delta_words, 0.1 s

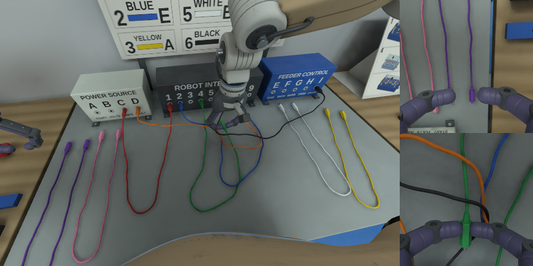R 77 374 298, 0 100 0, -96 0 -27, 6, tips 0 -12 130, 0 11 130. L -389 290 170, 0 100 0, -98 0 -17, 23, tips 0 20 131, 0 -19 131. Base. Camera 415, 0 80 60, 100 0 0

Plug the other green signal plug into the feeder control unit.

R right 0 close 6t500508496i500487493 L right 0t500501500i500500500 B500500500
